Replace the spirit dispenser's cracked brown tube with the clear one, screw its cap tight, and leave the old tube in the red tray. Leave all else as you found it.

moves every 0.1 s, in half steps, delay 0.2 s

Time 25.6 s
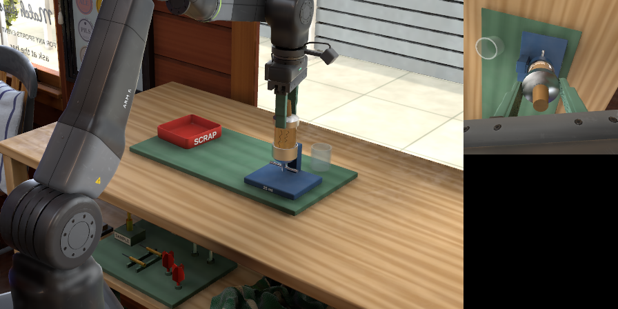C524 R531649619500600500471500404053e467558559

R500492498500386500500
R500492498500394500500
R500492498500432498500
hold
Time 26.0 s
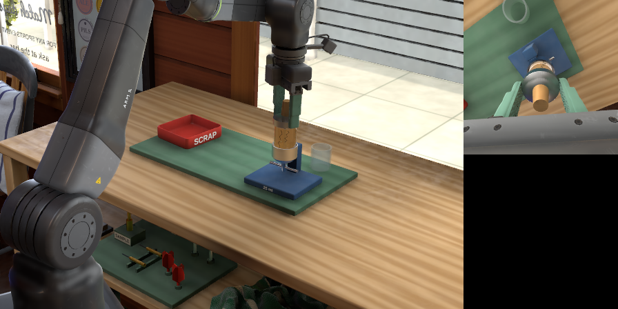C524 R531649619500600500542500409053e467558559

hold
hold
R498476500
R496460506
R493466528
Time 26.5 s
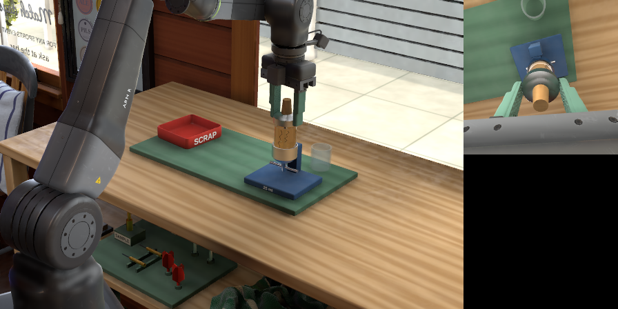C524 R531648619501600500567499425053e467558559

R491490554
R489518578500502502500
R488540590
R486558588
